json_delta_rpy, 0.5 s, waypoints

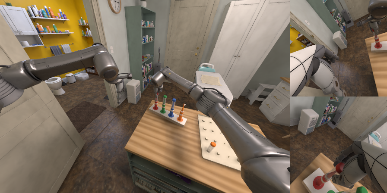R 842 -169 186, 2 -1 -100, 92 -38 2, 22, tips 15 30 134, 26 68 136, 7 68 136, -11 47 60. L 638 93 337, 0 0 -100, -100 0 0, 104, tips 9 10 133, 25 -112 135, 6 -113 135, -11 -113 131. Base. Camera 146 -7 662, 82 -7 -57, -8 -100 0

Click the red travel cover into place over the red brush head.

{"right": {"position": {"x": -0.1, "y": -0.2, "z": 14.9}, "grip": 0.37, "thumb": {"thumb_x": -1.1, "thumb_y": -7.0, "thumb_z": -0.7}, "index": {"index_x": -0.9, "index_y": 10.5, "index_z": -1.0}, "middle": {"middle_x": 0.0, "middle_y": 10.1, "middle_z": -1.0}, "ring": {"ring_x": 0.0, "ring_y": -1.8, "ring_z": 5.9}}, "left": {"position": {"x": 0.3, "y": 0.0, "z": -0.2}}, "base": {"forward": 0.1, "left": -0.1, "turn_left": 0.0}}
